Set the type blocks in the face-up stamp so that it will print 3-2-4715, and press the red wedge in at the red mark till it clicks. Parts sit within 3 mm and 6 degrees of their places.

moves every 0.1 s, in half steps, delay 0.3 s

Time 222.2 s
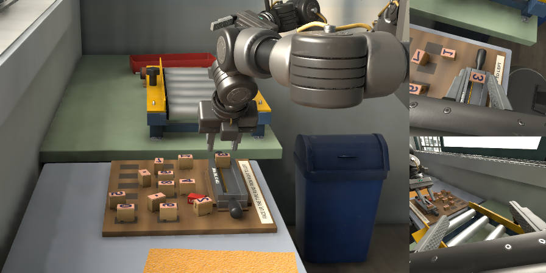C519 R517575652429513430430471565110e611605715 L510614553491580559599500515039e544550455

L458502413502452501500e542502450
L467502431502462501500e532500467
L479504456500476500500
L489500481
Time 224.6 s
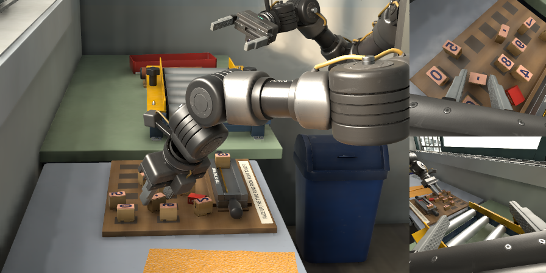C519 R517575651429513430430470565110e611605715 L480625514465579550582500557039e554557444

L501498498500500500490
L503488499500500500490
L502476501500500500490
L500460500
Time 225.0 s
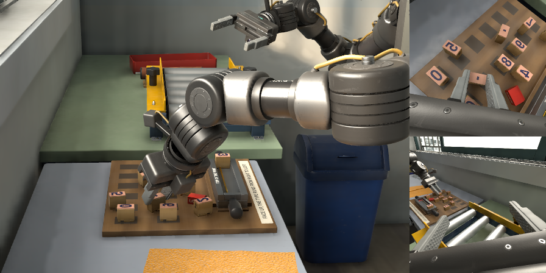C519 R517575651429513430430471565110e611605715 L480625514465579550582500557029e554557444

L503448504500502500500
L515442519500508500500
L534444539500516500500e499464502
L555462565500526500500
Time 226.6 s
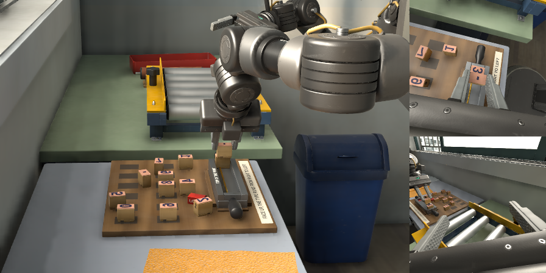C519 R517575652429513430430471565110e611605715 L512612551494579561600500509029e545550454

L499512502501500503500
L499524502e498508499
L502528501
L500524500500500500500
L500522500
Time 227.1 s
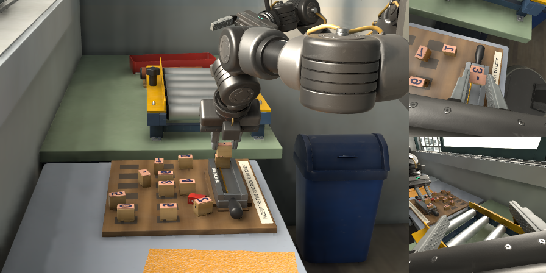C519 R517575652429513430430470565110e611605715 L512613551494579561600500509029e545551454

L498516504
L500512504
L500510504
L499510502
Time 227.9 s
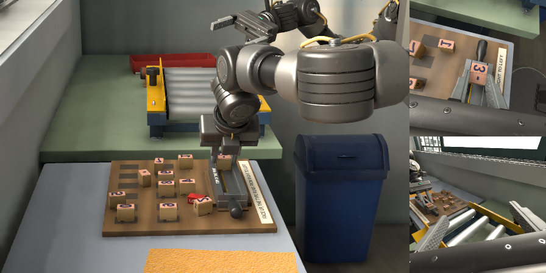C519 R517575651429513430430471565110e612605715 L512620552494579561600500509029e544554455

hold
hold
hold
L500496500
L500492500
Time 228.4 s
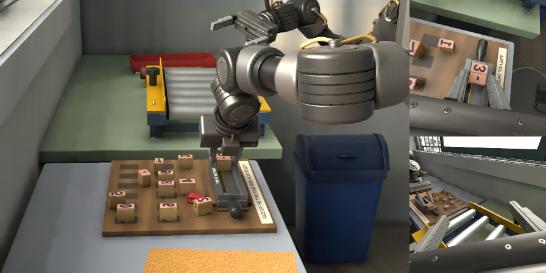C519 R517575651429513430430471565110e612605715 L512620552494579561600500509039e544554455

L500480500
L500468500
L498466490500498500500
L493478472498492499500
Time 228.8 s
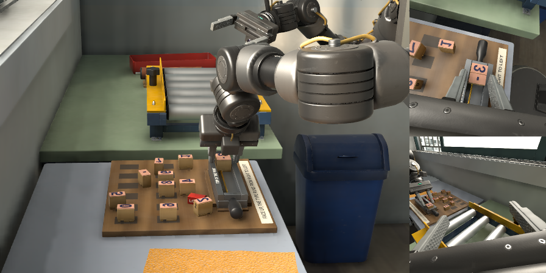C519 R517575652429513430430471565110e612605715 L512619552494579561600500509039e544553455

L485490444498484499500
L475498419498476499500
L470500401498472499500
L469500396496470498500
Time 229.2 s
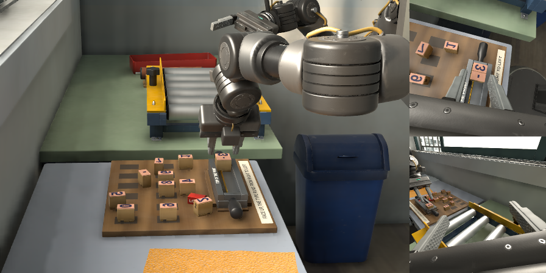C519 R517575652429513430430471565110e612605715 L511614547491579560599500514039e547550451

L470500397496470500500
L470500397496470500500e550490453
L473504409498474499500
L479508430498480499500
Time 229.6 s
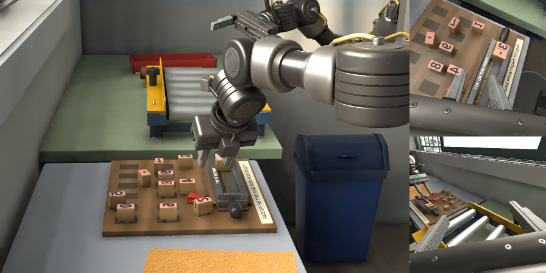C519 R517575651429513430430471565110e612605715 L505614527480580556595500533039e557550440

L486510455498488499500
L494506481498494499500
L498502495
hold
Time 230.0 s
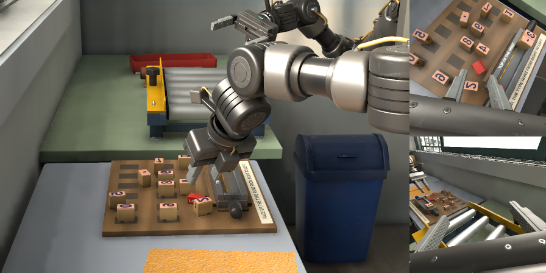C519 R517575651429513430430470565110e612605714 L501615513473581552589500546039e563550434

hold
L502510501
L502522501500498500500
L502528501
L500526500
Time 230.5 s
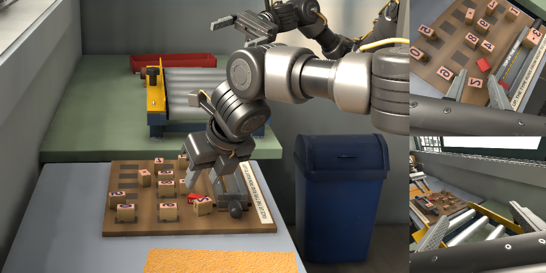C519 R517575651429513430430471565110e612605714 L500616512473581551588500547039e564550434

L500526500
L500528500
L500522500
L500514500500500500487
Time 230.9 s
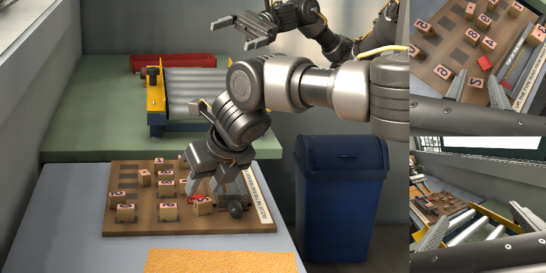C519 R517575651429513430430471565110e612605714 L500621512473582551588500547039e563553434

L500506500
hold
hold
L500498500500500500490
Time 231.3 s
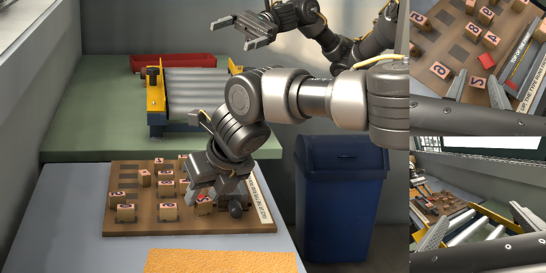C519 R517575651429513430430470565110e612605714 L500625512473582551588500547039e563555435

L500490500500500500490
L502476501500500500490
L502460501
L502448501500498500500
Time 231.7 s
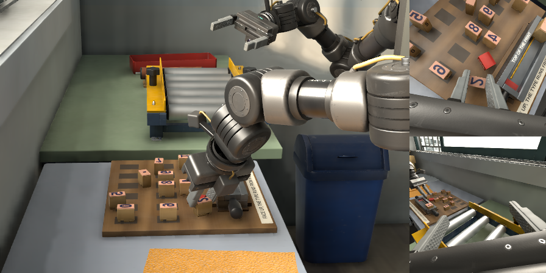C519 R517575651429513430430471565110e612605714 L500625512473582551588500547029e563554435

L502442505500484500500
L505446513500468500500
L509464522500448500500
L511480528500434500500e476478522
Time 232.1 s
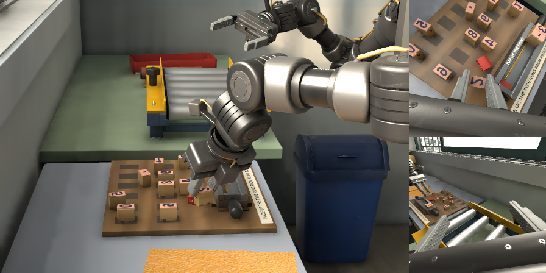C519 R517575651429513430430471565110e612605714 L501617512472581551587500549029e564550434

L512494530500424500500e450470547
L513500533498420499500
L512500535498418499500
L512502535500422500500e401426643
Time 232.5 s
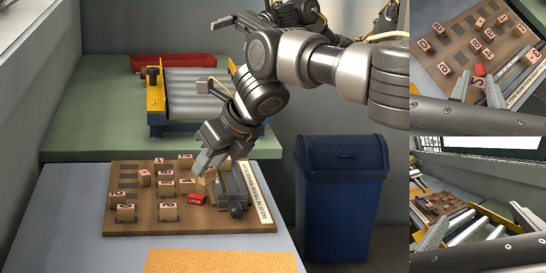C519 R517575651429513430430470565110e611605715 L502610516456581538565500576029e560546438

L510500534500422500500e411390677
L511498532500420500500e432364712
L512498530498418499500e461368730
L514498531498414499500e489386733
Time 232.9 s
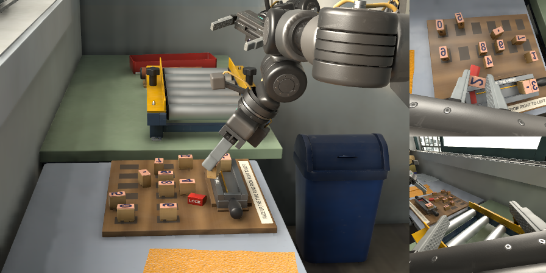C519 R517575651429513430430471565110e612605715 L505610523443581510517499599029e542533463

L515500529498414499500e511420710
L514500531500414500500e520454674
L514500531501414498500e520482641
L515500534501416498500e517500615
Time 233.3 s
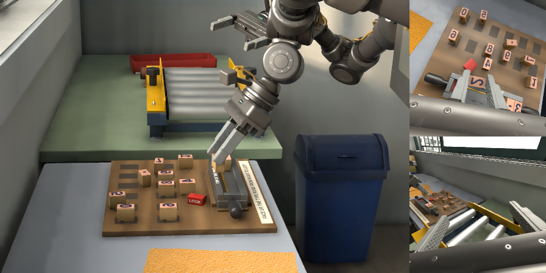C519 R517575652429513430430471565110e611605715 L507610529446581479463500593029e538511506

L514500536500416500500e511518592
L515500534500416500500e511526583
L514502531500420500500e510528571
L512504530500426500500e505534558
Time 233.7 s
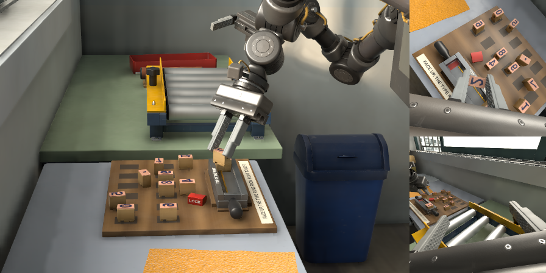C519 R517575651429513430430470565110e612605715 L510610536466582453419500558029e541510530

L512508526502438501500e498540541
L508512520502450501500e498534530
L504510511501470498500e501522521
hold
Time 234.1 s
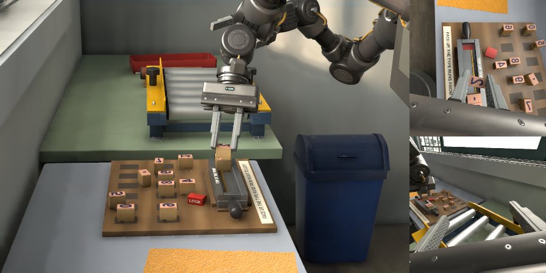C519 R517575652429513430430471565110e612605715 L512611542494582442400499509029e542517542

L502500501500498500500
L501500498
hold
L499504497
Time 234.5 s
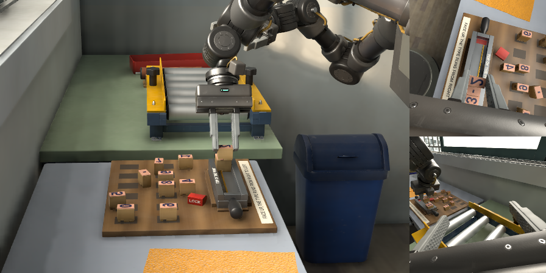C519 R517575652429513430430471565110e611605715 L513612544505582443400500491029e542520545

L500514496
L501524494
L502526496
L501522498
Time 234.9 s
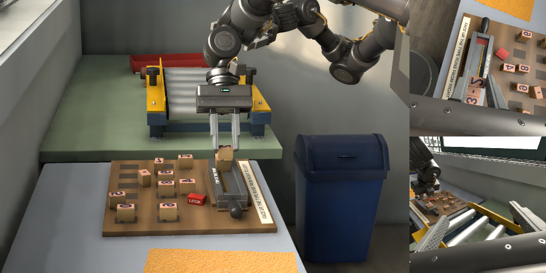C519 R517575652429513430430471565110e611605715 L513613544505582443400499491029e542520544

L500518500
L499516502
L500514504
L500512504
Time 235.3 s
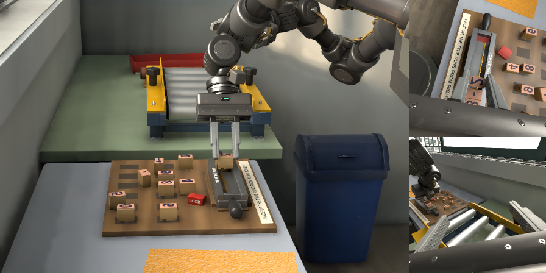C519 R517575652429513430430471565110e611605715 L513617543505582443400500491029e540523544

L501508503
L500504500
L500502500
hold
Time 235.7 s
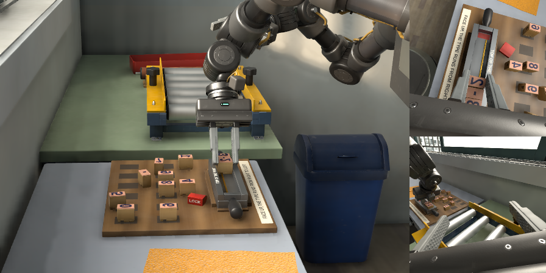C519 R517575652429513430430471565110e611605715 L513620544505582443400499491029e540526545

hold
L500502500500500500510
hold
hold
hold
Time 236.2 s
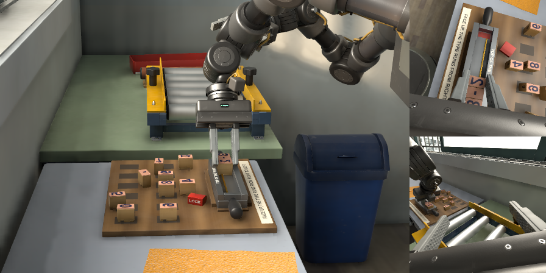C519 R517575652429513430430471565110e612605715 L513620544505582443400500491034e540526545

L500498500
L500492500
L500484500
L501470498
L496466498500504500500
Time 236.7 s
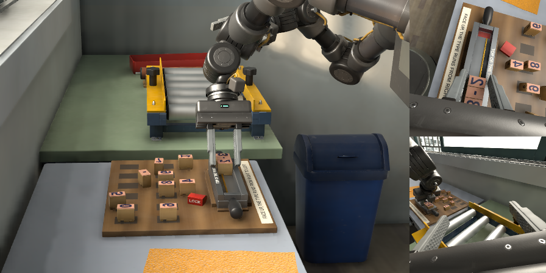C519 R517575652429513430430471565110e611605715 L513620544505582443400499491039e540526545

L481472497498518499500
L462486497498534499500
L440496495498552499500
L425500494497564501500
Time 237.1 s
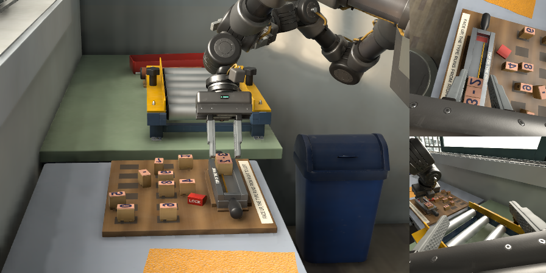C519 R517575651429513430430470565110e611605715 L512614544502582442400499495039e541521545

L415500492497574501500e493490474
L412500493497578501500e482494451
L410500492499578502500e472498429
L412502493498578504500e469506414
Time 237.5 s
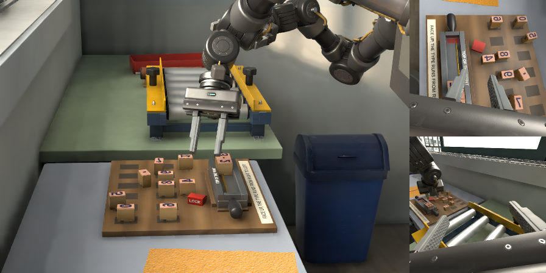C519 R517575652429513430430471565110e611605715 L498614543480581444406500535039e542519544

L417506493498574504500e466518401
L425512494498568504500e467530399
L438518494501554503500e473532409
L455518496501538503500e481532430
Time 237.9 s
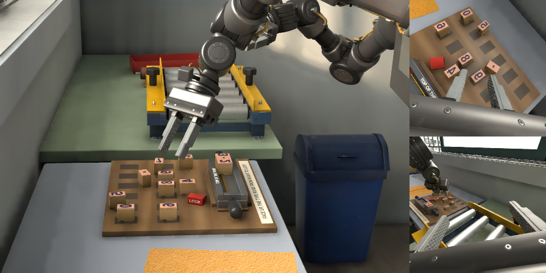C519 R517575652429513430430471565110e612605715 L481614542454580461436500577039e536520529

L477512498501520503500
hold
hold
hold
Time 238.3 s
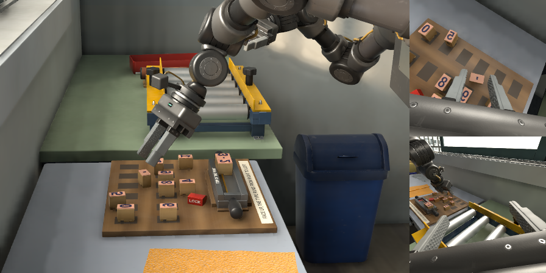C519 R517575651429513430430470565110e612605715 L472618541444579475459500591039e532526515

L500512500e495518493
L500526500e489536490
L500534500e489540495
L498530499
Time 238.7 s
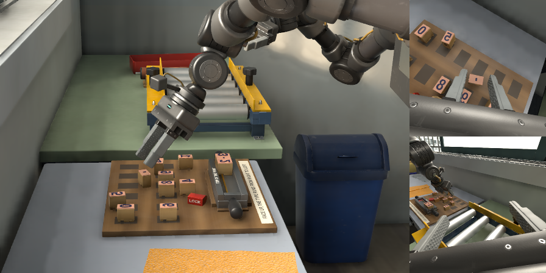C519 R517575652429513430430470565110e612605715 L472618541443579475460500591039e532527515

L500522500
L500514500500500500487
hold
hold
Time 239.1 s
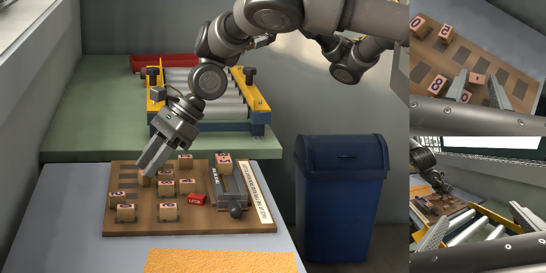C519 R517575652429513430430471565110e612605715 L472624541443579475459500591039e530533514

hold
L500498500500500500490
L501488498500500500490
L501476498500500500490
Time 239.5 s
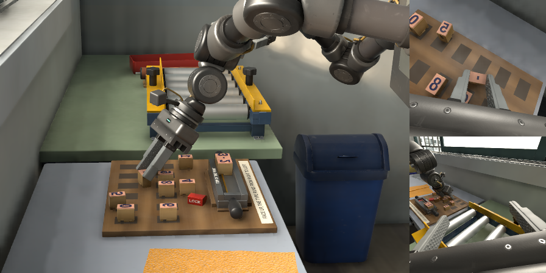C519 R517575652429513430430471565110e612605715 L472625541443579475459500591029e530533514

L500460500
L502450501500502500500
L513442502500516500500
L525446499500534500500
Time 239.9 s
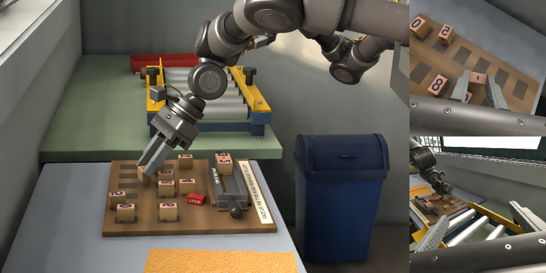C519 R517575651429513430430471565110e612605715 L472621541443579475460500591029e531531513

L539462497500552500500
L552482499501566498500
L560496500501576498500e526480375
L562500501501582498500e531500359
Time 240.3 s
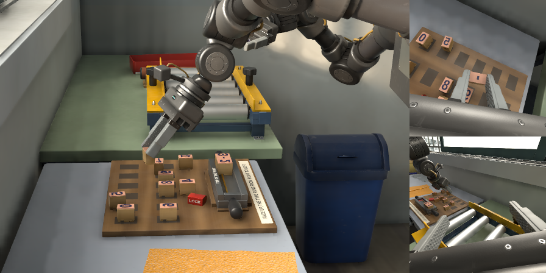C519 R517575652429513430430471565110e612605715 L476611541439578486478500598029e534521503

L564500502500586500500e535532346
L564500500500586500500e541550348
L563502499503584499500e546546369
L562500501503584499500
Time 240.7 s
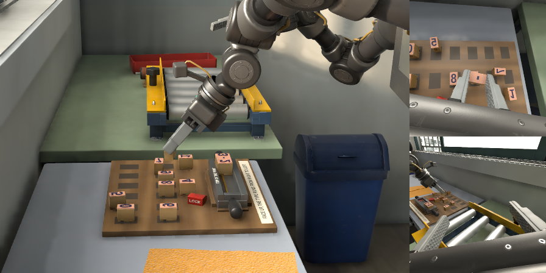C519 R517575652429513430430471565110e612605715 L488610541441579518530501595029e539521477

L564502502501586498500
L564502502500586500500
L560502500501582498500
L554506499501574498500e511506481
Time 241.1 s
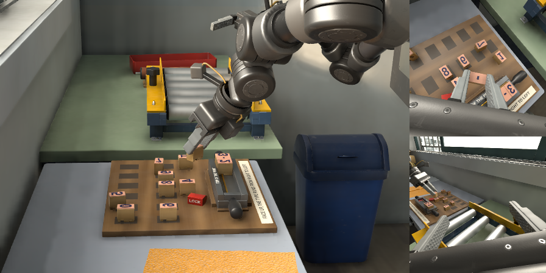C519 R517575651429513430430470565110e612605715 L500610541460579547576500564029e547528456

L542510501501560498500e502502496
L533512501500546500500e496504503
L519508503500526500500e496502505
hold
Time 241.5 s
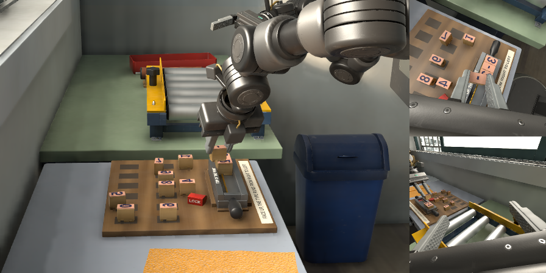C519 R517575651429513430430470565110e612605715 L511611541488579560598500520029e550530451

hold
hold
L500512500
L502524501
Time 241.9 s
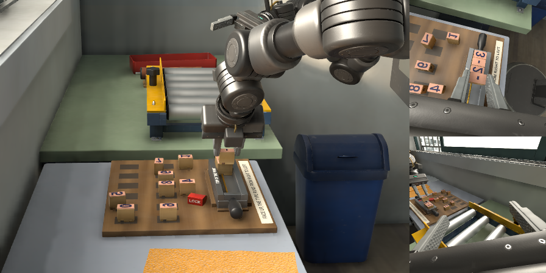C519 R517575651429513430430470565110e612605715 L513612542495579561600500508029e550531452

L502530501
L500524500
L499520502
L499516502
L498514504
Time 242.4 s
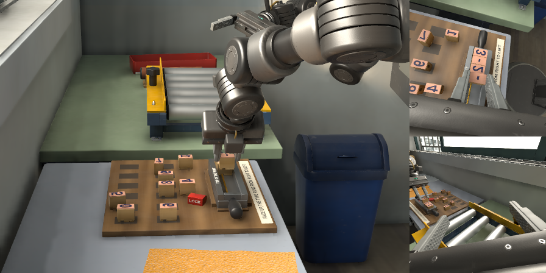C519 R517575651429513430430471565110e612605715 L513616542495579561600500508029e549534452

L501512503
L501508503
L499504502
L499502502
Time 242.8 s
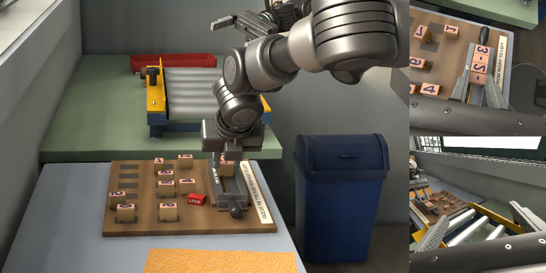C519 R517575651429513430430471565110e612605715 L513620542495579561600500508029e548536453

L500502500
hold
hold
L500502500500500500510
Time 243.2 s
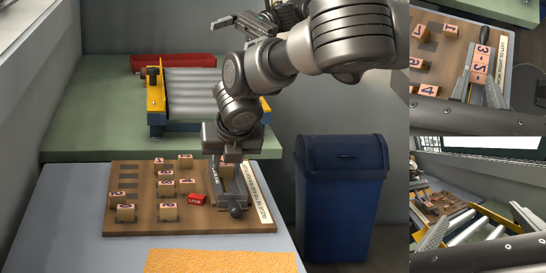C519 R517575652429513430430470565110e612605715 L513620543495579561600500509029e548536453

hold
hold
hold
L500496500
L500490500
